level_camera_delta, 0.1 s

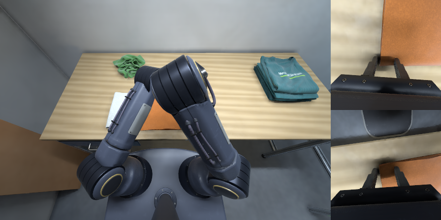R 125 678 282, -12 99 0, -99 -12 4, 43. L 128 680 494, -12 99 0, -99 -12 0, 42. Base. Head 0 60. Camera 1496, 0 87 50, 100 0 0

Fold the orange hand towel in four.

R500502501500500500494 L500504500500500500495 B500500500
